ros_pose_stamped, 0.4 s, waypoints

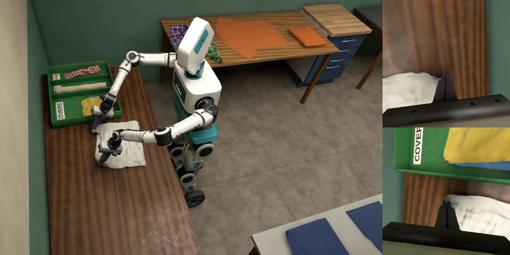R 656 -137 51, 46 -1 -89, -89 1 -46, 2. L 660 158 53, 47 -1 -88, 88 -1 47, 1. Base. Camera 687 1254 1606, -31 -59 -74, -93 34 12
right_pose: {position: {x: 0.6562, y: -0.1370, z: 0.0506}, orientation: {x: -0.684, y: 0.690, z: -0.171, w: 0.166}}
right_gripper: {position: 0.0017}
left_pose: {position: {x: 0.6604, y: 0.1582, z: 0.0525}, orientation: {x: 0.690, y: 0.681, z: 0.172, w: 0.174}}
left_gripper: {position: 0.0013}
base: {forward: 0.0000, left: 0.0000, turn_left: 0.000}

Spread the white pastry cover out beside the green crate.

right_pose: {position: {x: 0.6578, y: -0.1375, z: 0.0482}, orientation: {x: -0.684, y: 0.690, z: -0.170, w: 0.164}}
right_gripper: {position: 0.0000}
left_pose: {position: {x: 0.6621, y: 0.1603, z: 0.0511}, orientation: {x: 0.690, y: 0.682, z: 0.168, w: 0.173}}
left_gripper: {position: 0.0009}
base: {forward: 0.0000, left: -0.0001, turn_left: 0.000}
